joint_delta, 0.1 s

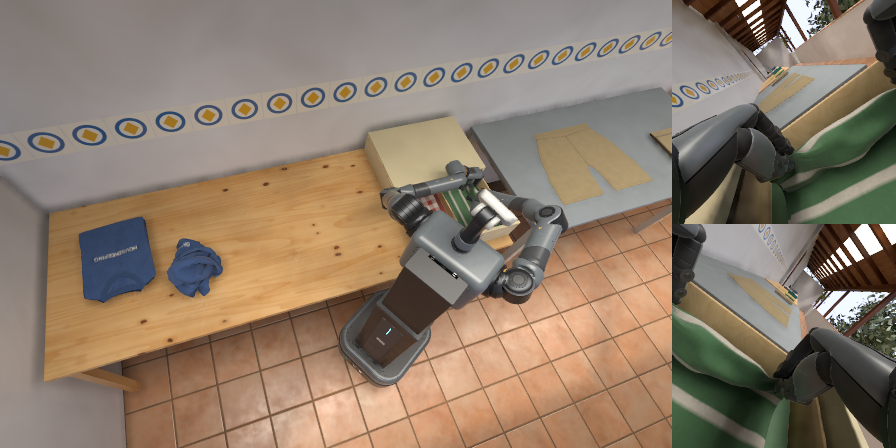R joints 101 18 -118 82 -126 74 -49, 593 -24 889, 29 -14 -95, 83 -45 32, 0, tips 14 34 124, 24 48 124, 6 53 126, -13 47 121. L joints 25 32 -30 90 37 -40 5, 685 142 891, 28 -17 -94, -82 46 -33, 2, tips 15 -32 124, 24 -50 125, 6 -51 127, -13 -49 121. Torso joints 697. Base. Camera -684 2 2379, 41 28 -87, 67 -74 8

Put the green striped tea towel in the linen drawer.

R493496497492496496501499t508537482i498479489m500486493r500500500 L501495497489500511496498t506463483i498522489m500514492r500500500 B500500500
